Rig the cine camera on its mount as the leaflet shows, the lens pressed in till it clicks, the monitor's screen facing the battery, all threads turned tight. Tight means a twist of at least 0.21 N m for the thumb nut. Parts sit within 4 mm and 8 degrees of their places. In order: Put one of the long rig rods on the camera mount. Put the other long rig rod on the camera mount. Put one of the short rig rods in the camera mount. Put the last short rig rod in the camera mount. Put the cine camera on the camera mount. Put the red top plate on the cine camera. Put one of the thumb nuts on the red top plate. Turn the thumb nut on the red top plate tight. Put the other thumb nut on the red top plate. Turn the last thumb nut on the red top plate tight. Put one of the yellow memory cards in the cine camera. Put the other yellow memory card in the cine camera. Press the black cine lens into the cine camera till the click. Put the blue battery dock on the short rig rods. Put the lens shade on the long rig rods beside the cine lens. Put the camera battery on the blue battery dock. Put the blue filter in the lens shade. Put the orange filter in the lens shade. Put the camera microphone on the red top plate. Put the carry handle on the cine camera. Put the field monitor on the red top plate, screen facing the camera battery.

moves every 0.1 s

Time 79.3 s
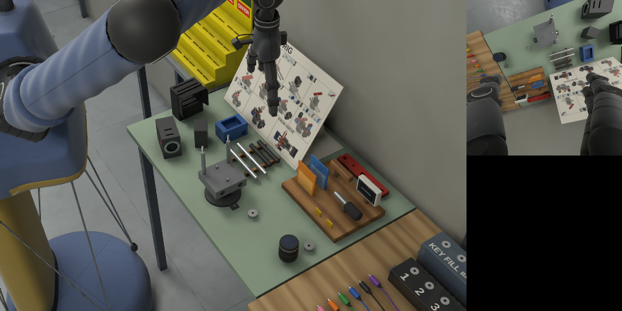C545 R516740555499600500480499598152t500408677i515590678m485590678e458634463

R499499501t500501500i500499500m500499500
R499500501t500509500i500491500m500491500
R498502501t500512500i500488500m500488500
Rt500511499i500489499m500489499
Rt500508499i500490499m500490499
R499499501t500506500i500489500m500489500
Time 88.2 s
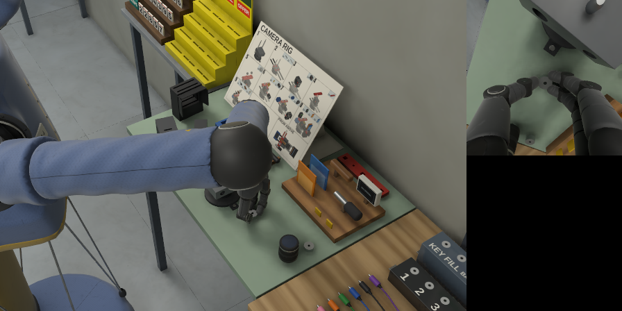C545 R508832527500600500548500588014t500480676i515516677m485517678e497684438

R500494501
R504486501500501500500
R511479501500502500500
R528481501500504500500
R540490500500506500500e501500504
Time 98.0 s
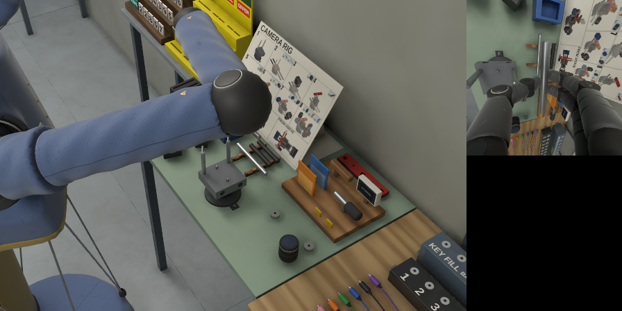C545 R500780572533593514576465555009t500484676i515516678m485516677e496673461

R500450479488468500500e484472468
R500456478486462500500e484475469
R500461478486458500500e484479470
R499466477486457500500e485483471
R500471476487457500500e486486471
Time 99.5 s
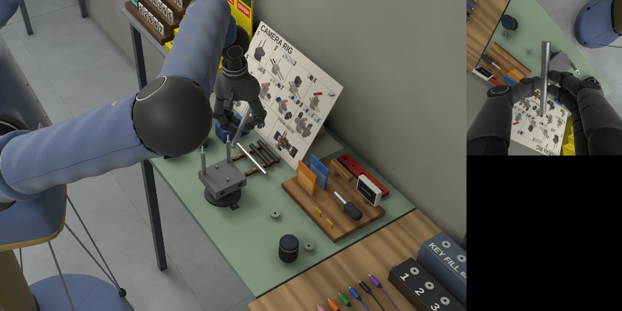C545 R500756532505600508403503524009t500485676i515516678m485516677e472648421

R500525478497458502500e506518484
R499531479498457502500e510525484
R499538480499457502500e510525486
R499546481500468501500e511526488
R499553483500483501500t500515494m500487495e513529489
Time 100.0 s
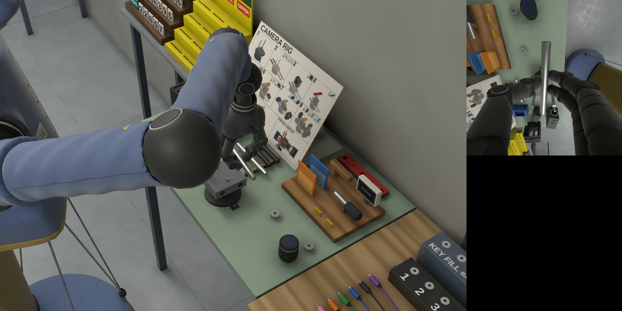C545 R500774521496600507411499455009t500485676i515516678m485516677e476659414

R499557486500493500500e515533492
R500560488e516536495
R499559492e517537498
R499559495e517536500
R499552497e515532502
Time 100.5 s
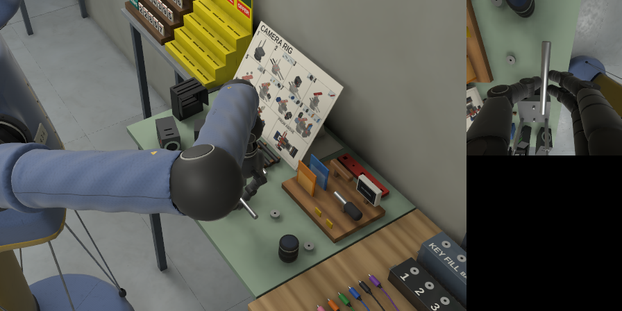C545 R500806515495600506414499449009t500484676i515516678m485516677e485676413

R499541499
R498524500
R498508501
R499499501
hold
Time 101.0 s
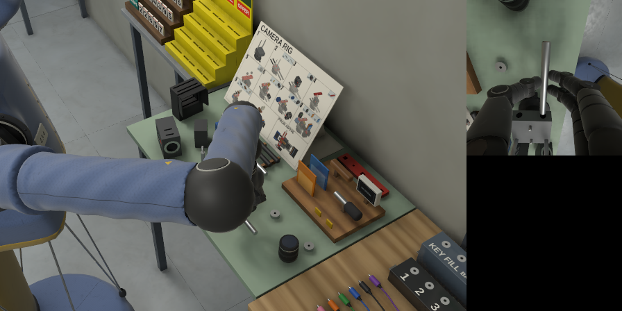C545 R500818514495600506414499449009t500484676i515516678m485516677e488683414

hold
hold
R497499504500499500500
R495498507
R494498508499499500500
R495498507
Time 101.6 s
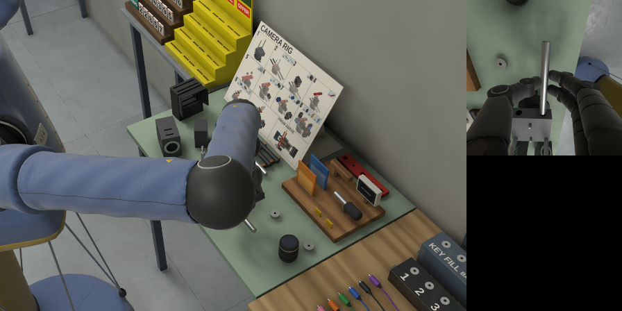C545 R499818516495600506414499448009t500484676i515516678m485516677e489683416

R496499507
R496499506
hold
hold
hold
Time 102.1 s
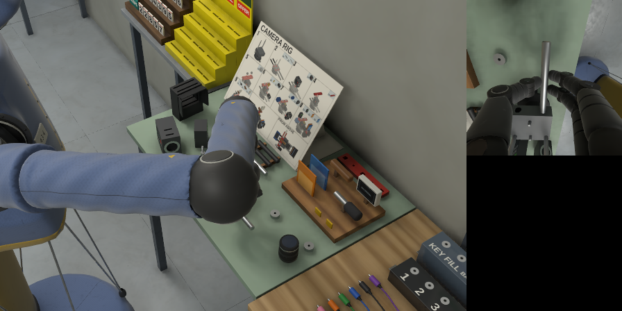C545 R498818518495600505415499448009t500484676i515516678m485516677e490683418

R493498509
R488498517
R487499520e506499517
R490499517e505499514
R493498510e503501506
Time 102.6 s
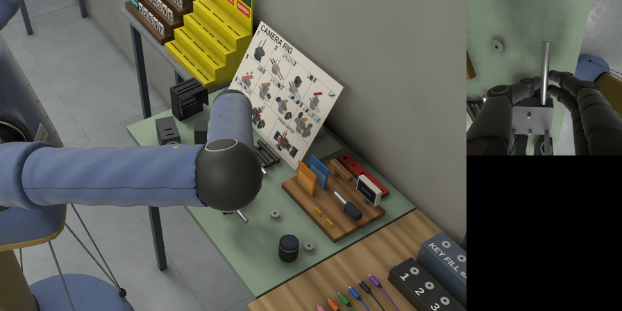C545 R494818525495600505415499448009t500484676i515516678m485516677e492682425

Re501502500
hold
hold
Rt500511495i500490496m500490496
Rt500504499i500496499m500497499
Rt500499500i500501500m500501500
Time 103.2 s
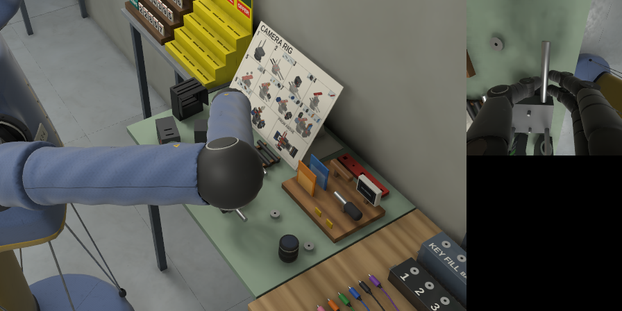C545 R494818525495600505414499448009t500484676i515516678m485516678e492682425

Rt500498500i500502500m500502500
R498499502t500497500i500503500m500503500
Rt500496500i500504500m500504500
Rt500495500i500505500m500504500
hold
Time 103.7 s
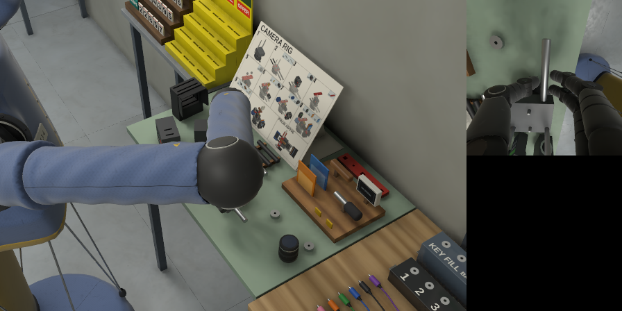C545 R493818526495600505415499448019t500479676i515520678m485521678e492682425

hold
Rt500499500
R499497501t500499500m500501500
R500492499
R501486497
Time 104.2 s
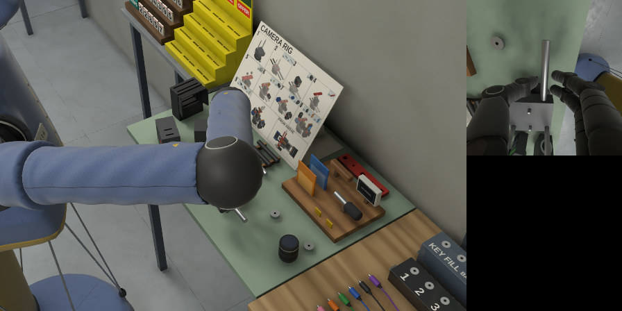C545 R494816525495600505415499448024t500476676i515523678m485522678e492682425

R501482497
R500482498
R499488499
R499494500
hold
hold
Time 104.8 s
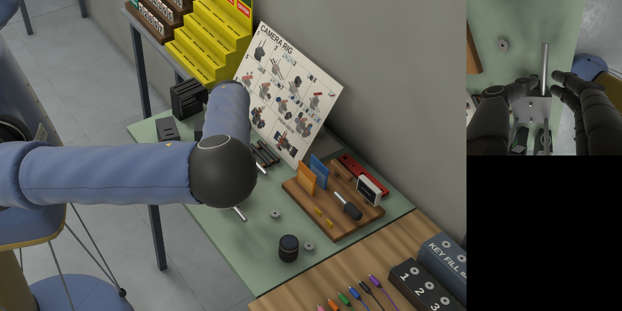C545 R494810524495600506415499448024t500476676i515523678m485523678e490678422

R499484502t500501500i500499500e495490498
R500468504t500506498i500494498m500496499e491481496
R501453510501500498500t500501500i500498500m500499500e487474497
R502446515502500497500t500507498i500494499m500495499e486472499
R503444521502499497500t500500501i500500501m500499501e486470505
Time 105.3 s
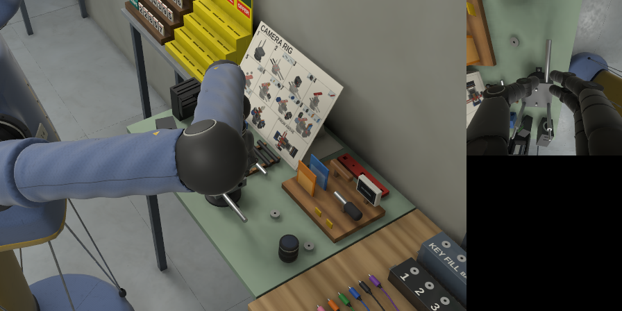C545 R495794528498600507415502448017t500480675i515519678m485520677e485668422

R505444527502499497500t500503499i500497499m500497499
R507449533501500497500t500498502i500501501m500500501
R509453538501500497500
R510460544502500497500t500498501e498480530
R511468549503500496500e500484535
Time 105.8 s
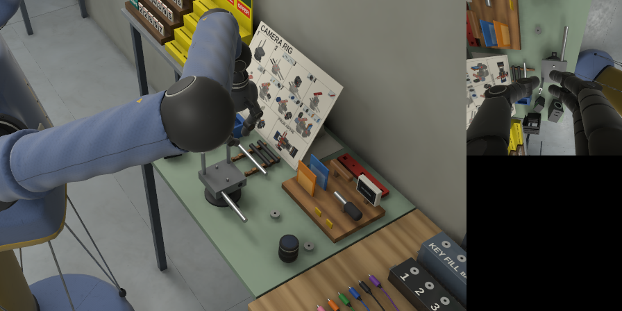C545 R500768545503599510415508448017t500480677i515519678m485519678e481654433

R512483553503500496500e506492541
R513499555503499496500e511502544
R512520550503499496500
R510536542503500495500
R507549532503500496500
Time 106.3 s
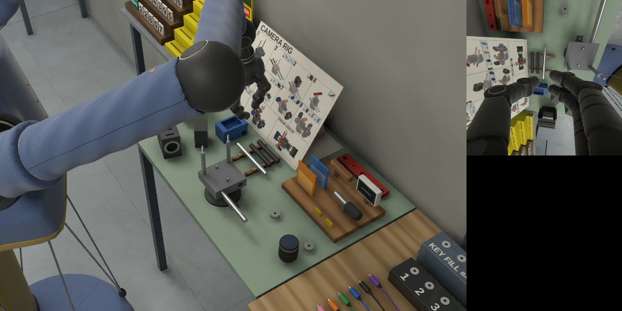C545 R507771571509599514416515448017t500479677i515519678m485519678e486655455

R505555524503500496500e521533524
R503559516e520535520
R501560512502500497500e519536517
R501561508
R500559505501500498500
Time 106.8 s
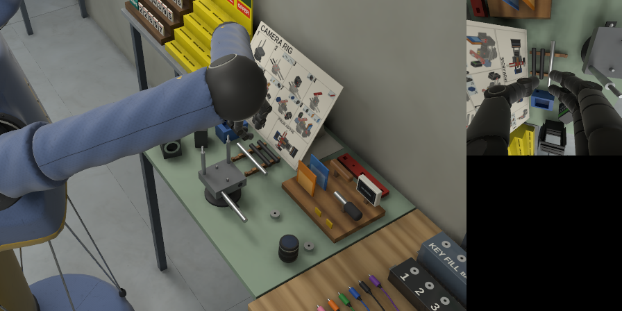C545 R509801580514598517417520448017t500479677i515519678m485519678e496672467

R499552503
R499539501501500499500e510527505
R499521500
R498507500
hold
